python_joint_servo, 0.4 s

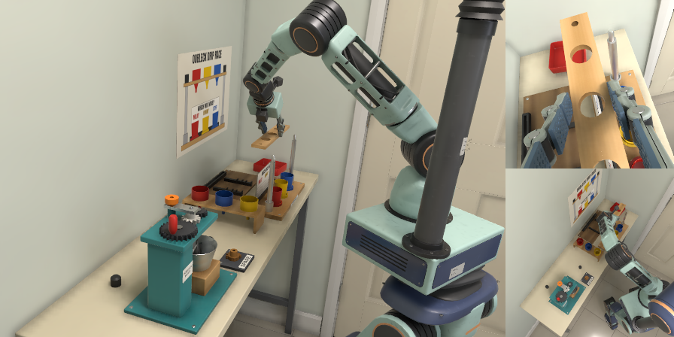R joints -53 46 -57 100 -8 30 -106, 636 -52 236, 41 -58 -70, -82 -57 0, 45. Torso joints 365. Camera -479 879 621, 74 -57 -34, -59 -81 7
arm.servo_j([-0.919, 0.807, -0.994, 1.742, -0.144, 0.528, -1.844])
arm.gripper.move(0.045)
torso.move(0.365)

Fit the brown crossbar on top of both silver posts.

arm.servo_j([-0.924, 0.800, -1.002, 1.747, -0.151, 0.535, -1.845])
arm.gripper.move(0.035)
